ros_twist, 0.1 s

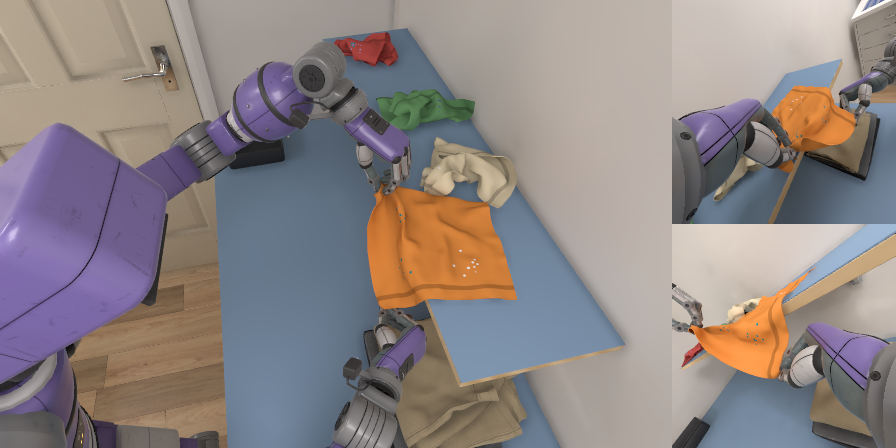R 537 96 1018, -5 94 -33, 100 6 1, 0, tips 12 46 123, 21 47 125, 4 48 126, -13 47 122. L 574 253 1162, 8 -7 -99, -75 66 -11, 0, tips 20 -40 124, 21 -53 122, 5 -44 114, -11 -42 111. Base. Camera 384 -259 1700, 13 64 -76, 97 -23 -3

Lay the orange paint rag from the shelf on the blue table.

right_twist: {linear: {x: -0.030, y: -0.050, z: 0.058}, angular: {x: -0.36, y: -0.07, z: 0.00}}
right_gripper: {position: 0.000}
right_thumb: {thumb_x: 0.000, thumb_y: 0.000, thumb_z: 0.000}
right_index: {index_x: 0.000, index_y: 0.000, index_z: 0.000}
right_middle: {middle_x: 0.000, middle_y: 0.000, middle_z: 0.000}
right_ring: {ring_x: 0.000, ring_y: 0.000, ring_z: 0.000}
left_twist: {linear: {x: -0.013, y: -0.015, z: -0.001}, angular: {x: -0.05, y: -0.02, z: 0.04}}
left_gripper: {position: 0.000}
left_thumb: {thumb_x: 0.000, thumb_y: 0.000, thumb_z: 0.000}
left_index: {index_x: 0.000, index_y: 0.000, index_z: 0.000}
left_middle: {middle_x: 0.000, middle_y: 0.000, middle_z: 0.000}
left_ring: {ring_x: 0.000, ring_y: 0.000, ring_z: 0.000}
cmd_vel: {linear: {x: 0.000, y: 0.000}, angular: {z: 0.00}}
